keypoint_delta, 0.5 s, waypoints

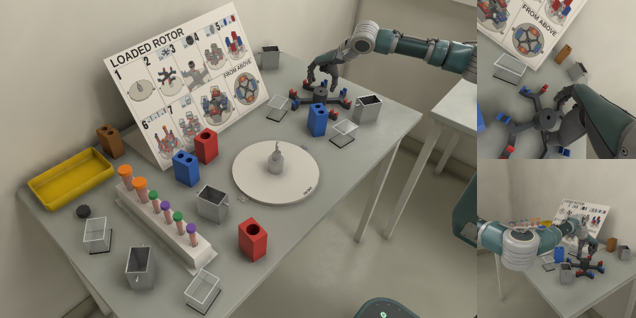R 271 722 1073, 0 100 -1, -72 1 69, 65, tips 15 7 124, 24 87 126, 6 87 125, -10 40 66, -21 39 60. Base. Camera 1583, -1 71 71, 100 1 0

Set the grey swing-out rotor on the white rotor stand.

R500543501487499513513499488t500510500i500490500m500488500r500499499l500500500 B500500500
